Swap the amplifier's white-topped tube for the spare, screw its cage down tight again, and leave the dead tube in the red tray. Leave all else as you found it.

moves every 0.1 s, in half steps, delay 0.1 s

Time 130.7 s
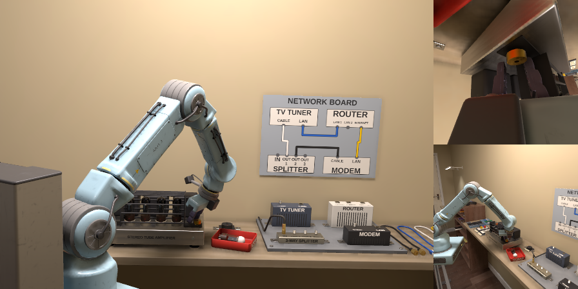C508 R488618613462590522450500413028e479516549

R526500471
R554500464
R552502474
R521500502
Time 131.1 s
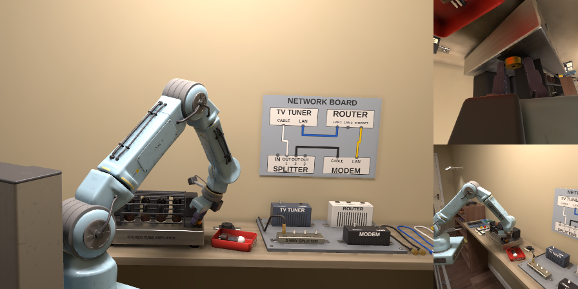C508 R492618608462590522450500413028e481516546

R474502529
R446500536
R452498520
R479500496
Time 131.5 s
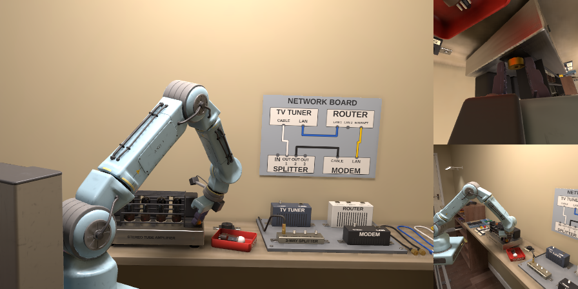C508 R490618611462590521450500413029e480517548

R526500471
R554500464
R550502475
R522500501
